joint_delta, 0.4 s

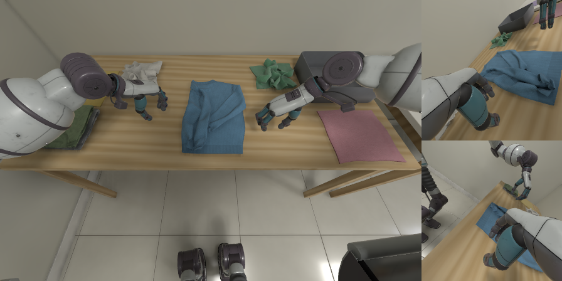R joints 127 76 -120 120 114 -47 -58, 528 -282 886, 1 0 -100, 8 100 0, 44, tips 22 26 154, 30 90 155, 6 91 154. L joints 73 58 -53 123 61 -64 15, 631 165 903, 0 0 -100, -74 67 0, 45, tips 21 -25 153, 30 -91 155, 6 -91 154. Torso joints 443. Base. Head -6 60. Camera 200 -7 1382, 50 -5 -86, -11 -99 0

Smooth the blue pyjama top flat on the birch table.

R500501500500500500499501t499499500i500499500m500500500 L499406481534329384726501t500500500i500500500m500500500 B500500500
